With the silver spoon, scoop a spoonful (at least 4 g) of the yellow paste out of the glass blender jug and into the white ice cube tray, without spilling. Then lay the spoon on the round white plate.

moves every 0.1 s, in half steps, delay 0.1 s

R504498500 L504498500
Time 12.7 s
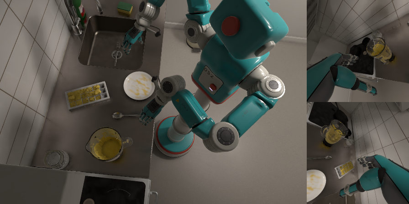C570 R488677371500600500423500436063t510492581i514569582m503570583r492570580l481569568e532603403 L504676302500600500577500563063t510508581i514431582m503430583r492430580l481431568e555645274

hold
Rr500493501l500499501
Ri501500500m501500500r500472496l501484505
Ri502500500r501461481l504464497
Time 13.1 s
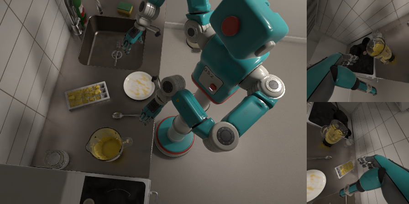C570 R488677371500600500423500436063t510492581i514569582m503570583r492565581l481567568e532603403 L504676302500600500577500563063t510508581i514431582m503430583r492430580l481431568e555645275

Rm501500500r502468465l505460478
Rr502485469l503476470
Rl501494477
Rr500500495l500500491
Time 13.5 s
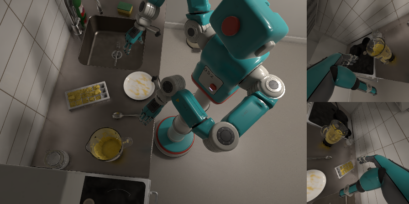C570 R488677371500600500423500436063t510492581i516569582m504570583r494526545l486525544e532603403 L504676302500600500577500563063t510508581i514431582m503430583r492430580l481431568e555645275

Rt500502501i500499501m500498500
R504508492501496502500l500500499 L514498493500504500500
R501520480502488506500t500501500l500501498 L531494480500508500500
R499532464503476509500t500504500i500497500m500496500 L551490466500514500500
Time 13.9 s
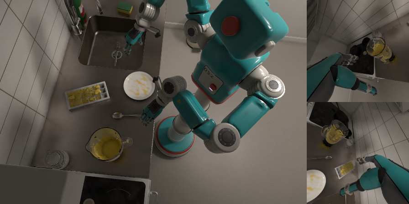C570 R488679369499600501426500433063t510494582i516567583m504568583r493526544l486525540e530607406 L506675300500600500579500561063t510508581i514431582m503430583r492430580l481431568e557645272

R496544450507466512500t500505500i500497500m500495500 L566486454500518500500
R495556440506462515500t500506500i500494499m500495500 L577484444500522500500
R494564432506458517500t500506500i500495499m500495500 L582482440500524500500
R493568430506454517500t500506500i500494498m500495500 L587482440500524500500
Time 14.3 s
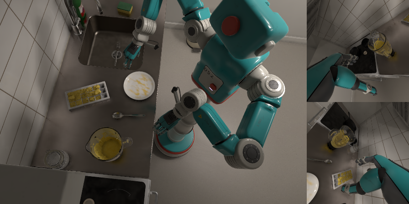C570 R486689359489599503443497418052t510500582i515560584m504563583r493526544l486526539e520620411 L519673290500600500586500550063t510508581i514431582m503430583r492430580l481431568e570645263

R493568430506452517500t500506500i500498499m500494500 L587484440500524500500
R494568432507452519500t500506500i500496500m500495500 L585484441500524500500
R493568434507454519500t500506500i500494500m500494500 L585482441500524500500
R497562439506458515500t500505500i500495500m500495500 L587482440500524500500
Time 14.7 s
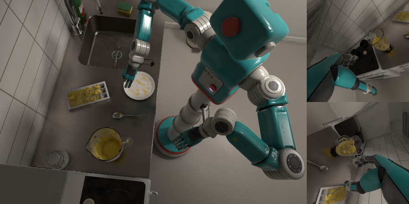C570 R482706342474597502479497402036t510508582i515554583m504555583r493526544l486526539e508655408 L538669276500600500595500532063t510508581i514431582m503430583r492430580l481431568e603644257

R498554443505462513500t500505500i500495500m500495500 L587482440500524500500
R498542454504468511500t500504500i500495500m500495500 L584482439499526498500
R498530467503476509500t500504500i500495500m500495500 L584482439499526498500
R499516481502486506500t500502500i500499500m500498500 L579484443500524500500
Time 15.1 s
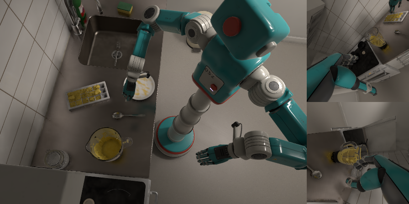C570 R481715333467595499501499400026t510513582i515548583m504549583r493526544l486526539e508668401 L554665264500600500599500516063t510508581i514431582m503430583r492430580l481431568e622643264

R500506494t501514497i499493499m500493498r500500499l500500499 L573486449498522501500
R501500502t500501500i500499500m500499500l501500500 L560488461498518501500
Rt502519493i499490497m500490496r500500499l500500499 L543490473499514498500
Rt499495501i501503500m501501501r500500501l500500501 L526494484499508498500
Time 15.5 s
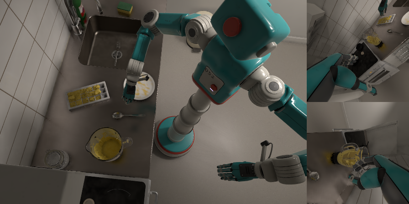C570 R481716331466594498505500400010t511523580i515542582m504543581r493526543l486526539e508671398 L569663253499600500600501500063t510508581i514431582m503430583r492430580l481431568e633641272

Ri501504501r500500501
Rm500505502
hold
hold
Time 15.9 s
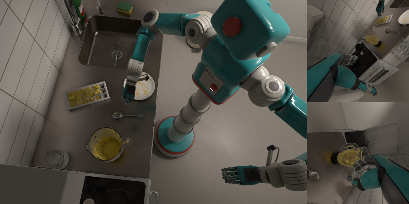C570 R481717331466594498505500400020t510516582i516546583m504546583r493526544l486526540e508671398 L570662252500600500600500499063t510508581i514431582m503430583r492430580l481431568e633641273

hold
hold
R504498505 L504498505e498508494
hold
hold
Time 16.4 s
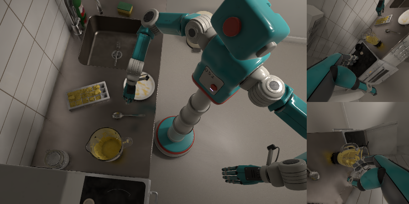C570 R481716331466594498505500400020t510516582i516546583m504546583r493526544l486526540e508671398 L570662252500600500600500499063t510508581i514431582m503430583r492430580l481431568e634642273

hold
L501500504
R501506504 L501504504
R501514504e497514499 L501514504e499510498
R501524502e497526499 L501524504e497520499
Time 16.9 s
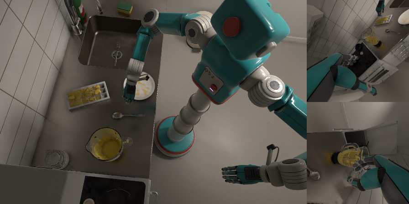C570 R481717331466594498505500400020t510516582i516546583m504546583r493526544l486526540e508671398 L570663252500600500600500499063t510508581i514431582m503430583r492430580l481431568e634643273

R501534502e497536499 L501534504e497530499
R503544503e499542498 L501542502e500534500
R503552503e501548497 L503552501e501536502
R501550502e500546496 L503550503e501536502
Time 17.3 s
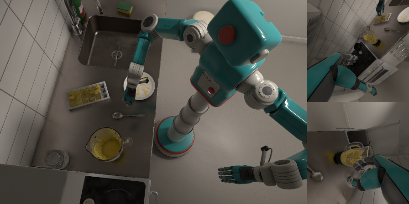C570 R481727331466594498505500400020t510516582i516546583m504546583r493526544l486526540e508680398 L570673252500600500600500499063t510508581i514431582m503430583r492430580l481431568e634650273

R501542502e499542496 L501542504e500534500
R501538502e499540498 L501540502e497536499
R501538504e499540498 L501538502e497536499
R503536503e497540499 L501536502e497536499
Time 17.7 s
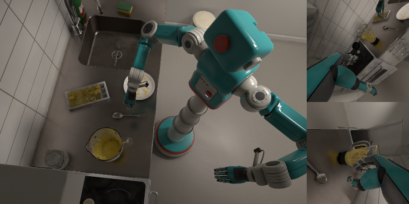C570 R481737331466594498505500400020t510516582i516546583m504546583r493526544l486526540e508689398 L570682252500600500600500499063t510508581i514431582m503430583r492430580l481431568e634658274

R503542501e499544498 L503542503e497540499
R501542502e499544498 L503542503e497540499
R501542502e499542498 L501540504e497538499
R501540502e497540499 L501540502e497538497
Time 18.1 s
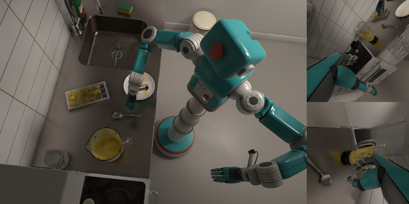C570 R481746331466594498505500400020t510516582i516546583m504546583r493526544l486526540e508698398 L570691252500600500600500499063t510508581i514431582m503430583r492430580l481431568e634666274

R503540501e499542498 L501540502e497540499
R503538503e499542498 L501538502e497538499
R501538504e499540498 L503540503e497538499
R501536502e497538499 L503538503e497536499
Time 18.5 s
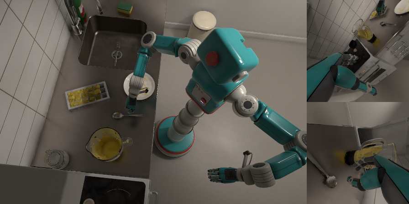C570 R481754331466594498505500400020t510516582i516546583m504546583r493526544l486526540e508707398 L570700252500600500600500499063t510508581i514431582m503430583r492430580l481431568e634674274

R503538501e497540499 L501536502e497536499
R503540501e497542499 L501540502e497540497
R501542502e499544498 L501542504e497540499
R501540504e499542498 L503540503e497538499
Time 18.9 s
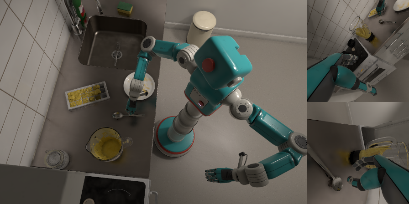C570 R481763331466594498505500400020t510516582i516546583m504546583r493526544l486526540e507715398 L570709252500600500600500499063t510508581i514431582m503430583r492430580l481431568e634682274

R501538504e497540499 L503538503e497536499
R501536502e497540499 L501536502e497538499
R501532502e496538500 L501532502e497538497
R501522502e496530501 L501522502e497530497
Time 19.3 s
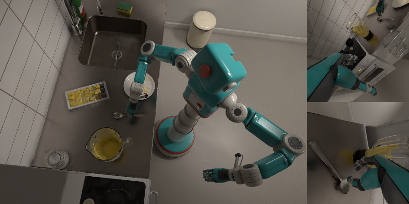C570 R481771331466594498505500400020t510516582i516546583m504546583r493526544l486526540e507724398 L570717252500600500600500499063t510508581i514431582m503430583r492430580l481431568e634690275

R503512501 L503512503e497516499
Le500504500
hold
hold
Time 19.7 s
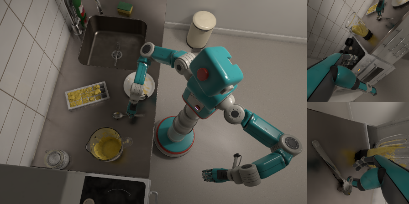C570 R481772331466594498505500400020t510516582i516546583m504546583r493526544l486526540e507726399 L570718252500600500600500499063t510508581i514431582m503430583r492430580l481431568e634691275

L501500502
hold
R500508504t500501500i500499500
R498524507
R500536506500498500500m500499500
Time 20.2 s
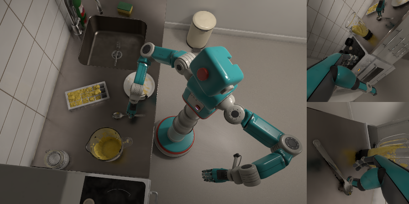C570 R481775332466594498505500400019t510517582i516545583m504546583r493526544l486526540e507726398 L570718252500600500600500499063t510508581i514431582m503430583r492430580l481431568e634691275

R500540504
R500538504
R501532502
R501522502
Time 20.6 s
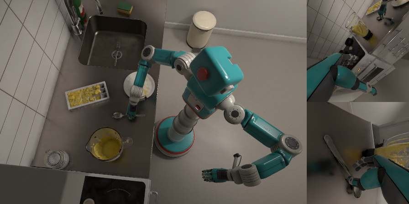C570 R481783332466594498506500400018t510517582i516545583m504545583r493526544l486526540e508730397 L570718252500600500600500499063t510508581i514431582m503430583r492430580l481431568e634691275

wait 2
R503500501
hold
Rt500504500i500495500m500495500
hold
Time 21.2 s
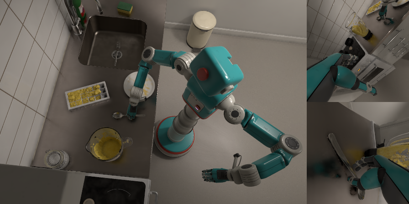C570 R481784332466594498506500400018t510517582i516545583m504545583r493526544l486526540e508731396 L570718252500600500600500499063t510508581i514431582m503430583r492430580l481431568e634691275

Rt500504500i500494500m500495500
Rt500504500m500497500
Rt501503499i499497499m500498499r500500499l500500499
Rt501509497i499495498m500495498r500500498l500500498
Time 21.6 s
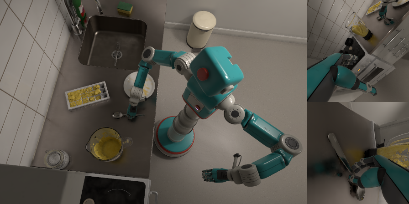C570 R481784332466594498506500400007t510522582i516539583m504539583r493526544l486526540e508731396 L570718252500600500600500499063t510508581i514431582m503430583r492430580l481431568e634691275

Rt500502500i500498500m500499500r500500499l501500500
Rt500505499i499496499m500498499l501500499
Rt501505498m500498499r500500498l500500498
R501500502t501506498i499495498m500497499l500500498
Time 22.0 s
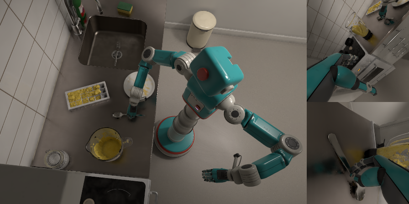C570 R481784332466594498506500400000t510526581i515537583m504535581r494526542l486526537e508731396 L570718252500600500600500499063t510508581i514431582m503430583r492430580l481431568e634691275

hold
R510500503r500500498l500500498
R525500504
R538500505
R545500507499498503500t501503499i500497499m500501500r500501499l500501499
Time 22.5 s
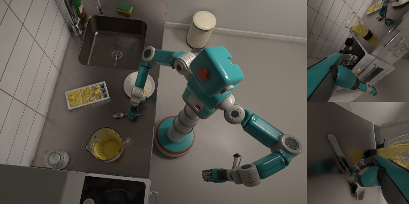C570 R484784332466594498506500400000t510527581i515536582m504534581r494526539l486526535e510731398 L570718252500600500600500499063t510508581i514431582m503430583r492430580l481431568e634691275

R545502507t501501500i500498500r500501500l500501500
R545502507t501500500i500499500l500500501
R545500507m500501501r500500501
R545500507499498498500t501499501r500500502l500499502
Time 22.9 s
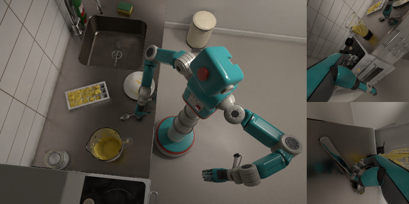C570 R492784333465594498506500400000t509526581i516536583m504535581r494527539l486527535e513732400 L570718252500600500600500499063t510508581i514431582m503430583r492430580l481431568e634691275

R545500507
R545500507r500500502
R543500506i500502500m500501500
R538500505t500498500i500503500m500502500r500499502l501500502
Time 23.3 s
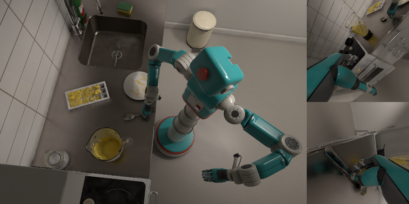C570 R502784334466594497507500400000t510525582i515535582m504536582r494527541l486526537e518734403 L570718252500600500600500499063t510508581i514431582m503430583r492430580l481431568e634691275

R527500505
R514500503t500499500r500500501
R505500502500498500500r500500501
hold
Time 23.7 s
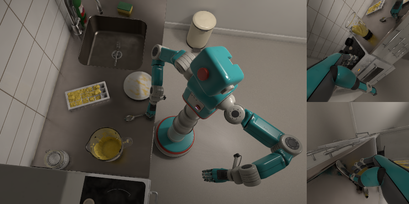C570 R507784335466594497507500400005t510524582i515538582m504538582r494526543l486526539e521735404 L570718252500600500600500499063t510508581i514431582m503430583r492430580l481431568e634692275

hold
hold
Rt500493500i500507500m500507500
R501498504502502499500t500492500i500508500m500508500
hold
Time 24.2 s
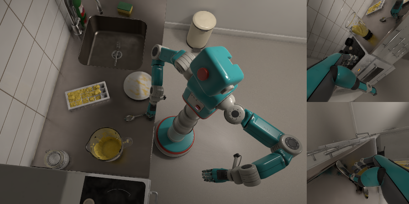C570 R507784335465594497508500400007t510522582i516540582m504540582r494526544l486526539e521735404 L570718252500600500600500499063t510508581i514431582m503430583r492430580l481431568e634692275

hold
hold
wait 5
R500500500
hold
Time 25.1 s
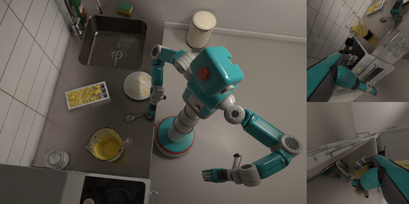C570 R507784335466594498507501400020t510516582i516546582m504546582r494526544l486526539e520735404 L570718252500600500600500499063t510508581i514431582m503430583r492430580l481431568e634692275

hold
hold
R488500502499492498500
R473500502497484499500t500501500i500501500
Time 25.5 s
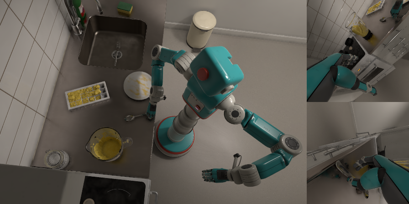C570 R507784335466594498508500400020t510516582i516546582m504546582r494526544l486526539e520735404 L570718252500600500600500499063t510508581i514431582m503430583r492430580l481431568e634692275

R464500501498480501500t500507499i500498500m500498500r500500499
R463502499500480500500t500501500i500501500m500501500r500501500
R466502500500482500500t500499500i500499500m500500501
R472500500500486500500
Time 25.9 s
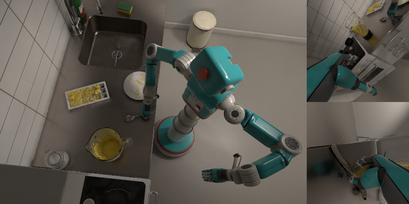C570 R500785334467594492522500402017t510519582i516546582m504546582r494527543l486526539e513730402 L570718252500600500600500499063t510508581i514431582m503430583r492430580l481431568e634692275

R485498501m500499500
hold
R501500502r500499500
hold
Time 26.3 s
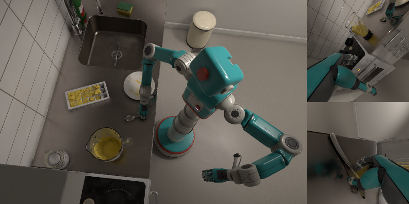C570 R497785334467594491527500404018t510517582i515545582m504545583r494527544l486526539e510728401 L570718252500600500600500499063t510508581i514431582m503430583r492430580l481431568e634691275

hold
R503498501t500504500i500496500m500495500
R503498501499500503500
Rt500504500i500496500m500495500
Rt500504500i500496500m500497500
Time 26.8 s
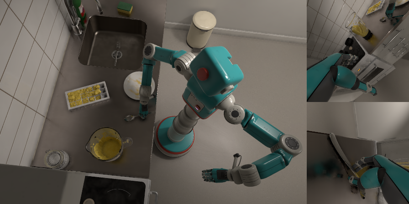C570 R497785334467594491527500404011t510520582i516542582m504541583r494526544l486526539e510728401 L570718252500600500600500499063t510508581i514431582m503430583r492430580l481431568e634691275

Rt500501500i500500501m500499500
Rt501506498i500497499m500496498r500501499l500500499
Rt500502499i500499499m500498499l499500500
Rt500506498i499496499m500496499l500500499
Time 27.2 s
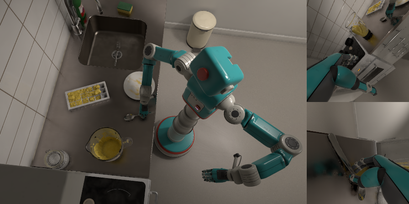C570 R497785334467594491526500404005t510523581i516539582m504538582r494527543l486526539e510728401 L570718252500600500600500499063t510508581i514431582m503430583r492430580l481431568e634691275

Rt501509497i499495499m500496498r500500498l500500498
Ri499496499
R503500501
R513500500502502499500t501507498m500497499r500500498l501500498
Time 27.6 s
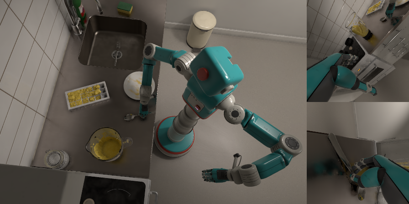C570 R497785334466594490526500404003t510525581i515538583m504537581r494527541l486526537e510728401 L570718252500600500600500499063t510508581i514431582m503430583r492430580l481431568e634691275

R525500499501506497500t501506499m500498500
R533500498499506498500
R535500498500506500500
R533502498500506500500
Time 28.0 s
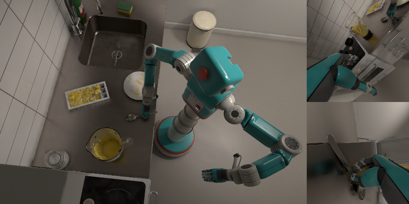C570 R502785333467594492523500403002t509525581i515538582m504536582r494527540l487526535e514731402 L570718252500600500600500499063t510508581i514431582m503430583r492430580l481431568e634691275

R529502498500506500500
R517500500
Rt501505498i500497499m499497499r499501499l500501500
hold
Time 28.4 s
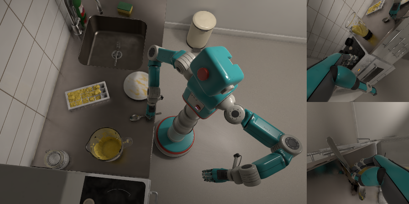C570 R506784332467594493520500402000t509528581i515536582m504536582r494527539l487526535e516733402 L570718252500600500600500499063t510508581i514431582m503430583r492430580l481431568e634692275

Rt501502499i500499500
Rm500498499
R501502504t501498500i500502501m500501500r500500501l500500501
R501504504t501493501i501507501m501506500
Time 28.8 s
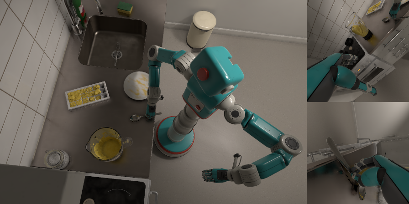C570 R506785332467594493520500402000t509527581i515535582m504536582r493528539l486527535e516733402 L570718252500600500600500499063t510508581i514431582m503430583r492430580l481431568e634692275

Rt501489502i501510501m500509501r500498503l501498502
Rt501489502i501509501m500508501l500499503
Rt501491501r500499502
Rt500497500r500500501
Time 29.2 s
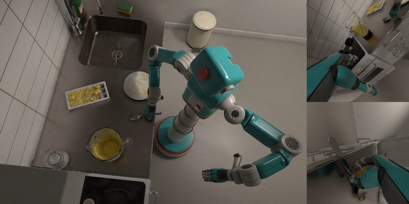C570 R506785332467594493520500402018t510517582i516545583m504545583r493526542l486525538e516734402 L570718252500600500600500499063t510508581i514431582m503430583r492430580l481431568e634692275

Rl500500501
Rt500501500r500500501
hold
Rr500501501
R501496502m500501500
R501482502507500502500
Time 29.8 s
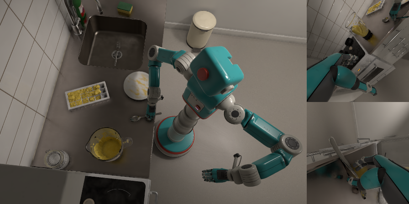C570 R506785332467594493520500402020t510516582i516546583m504546583r493526543l486526539e516734402 L570718252500600500600500499063t510508581i514431582m503430583r492430580l481431568e634691275

R502466499518502504500t500499500i500501500
R506456498533502507500
R511454496542500510500
R523474494551500511500
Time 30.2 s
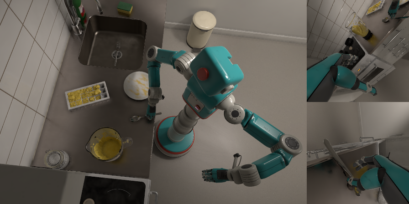C570 R507778332463592510519518403022t510515582i516547583m504547583r493527544l486526539e513735397 L570718252500600500600500499063t510508581i514431582m503430583r492430580l481431568e634692275

R532498494555500511500
R536508493558500513500
R536510493558502513500
R534510494554502512500
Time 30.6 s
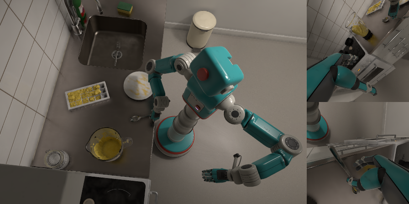C570 R513777331456578545516556419022t510515582i516547583m504547583r493527544l486526539e514745378 L570718252500600500600500499063t510508581i514431582m503430583r492430580l481431568e634691275

R534510494550500509500e488496411
R534510494550498509500e453456396
R531512497555500511500e459440383
R528514500559502514500e494452387
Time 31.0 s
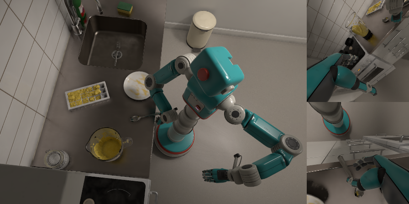C570 R520778329451556567512580442022t510515582i516547583m504547583r493527544l486526539e511743362 L571718252500600500600500499063t510508581i514431582m503430583r492430580l481431568e634691275

R528516500557504515500e527472400
R521526499551502511500e545494426
R506540500543502507500e556510449
R497542503533502507500e557518468
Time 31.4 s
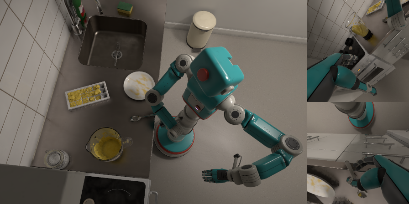C570 R525782329448515584502599484022t510515582i516547583m504547583r493527544l486526539e517737339 L571718252500600500600500499063t510508581i514431582m503430583r492430580l481431568e634691275

R495536504524500506500e554520480
R497522503514500503500e539514490
R500508504506500500500
hold
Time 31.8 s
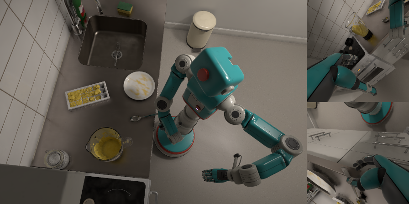C570 R525788329449499586498600500022t510515582i516547583m504547583r493527544l486526539e525740337 L571718252500600500600500499063t510508581i514431582m503430583r492430580l481431568e634691275

hold
hold
hold
R493500515t500501500i500499500
R484500527m500499500
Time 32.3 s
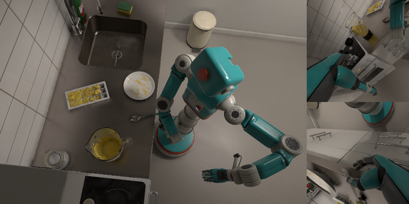C570 R524789329449499586499600500022t510515582i516547583m504547583r493527544l486526539e524740338 L570718252500600500600500499063t510508581i514431582m503430583r492430580l481431568e634691275

R481500530499500503500
R483500528
R490500519
hold
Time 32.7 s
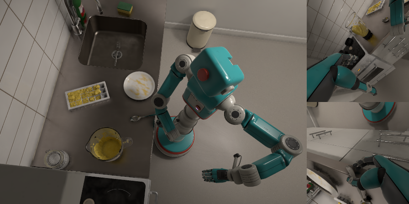C570 R521789334449499586497600499020t510516582i516546583m504546583r493527544l486526539e519741342 L570718252500600500600500499063t510508581i514431582m503430583r492430580l481431568e634691275

hold
hold
R501498504499500498500t500505500i500494500m500494500
hold
